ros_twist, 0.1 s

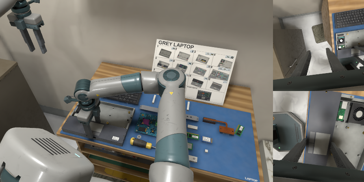R 487 74 862, -1 0 -100, 98 -19 -1, 81. L 697 340 1155, 0 -1 -100, -19 -98 1, 52. Base. Camera -56 -180 1696, 69 6 -72, 8 -100 0

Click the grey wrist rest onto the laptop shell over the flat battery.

right_twist: {linear: {x: 0.000, y: 0.000, z: 0.000}, angular: {x: 0.00, y: 0.00, z: 0.00}}
right_gripper: {position: 0.075}
left_twist: {linear: {x: 0.000, y: 0.000, z: 0.000}, angular: {x: 0.00, y: 0.00, z: 0.00}}
left_gripper: {position: 0.052}
cmd_vel: {linear: {x: 0.000, y: 0.000}, angular: {z: 0.00}}
